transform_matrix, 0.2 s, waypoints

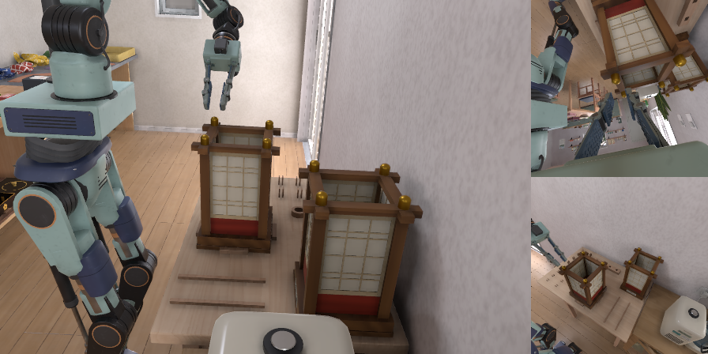R 340 48 332, -4 -79 -62, 100 -4 0, 28. Base. Camera 473 -1001 601, 0 91 -41, 100 2 4
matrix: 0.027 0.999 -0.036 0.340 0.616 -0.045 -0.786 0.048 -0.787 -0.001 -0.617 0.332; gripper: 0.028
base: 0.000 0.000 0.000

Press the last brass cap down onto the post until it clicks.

matrix: 0.084 0.996 -0.037 0.339 0.922 -0.092 -0.377 0.041 -0.378 -0.002 -0.926 0.333; gripper: 0.000
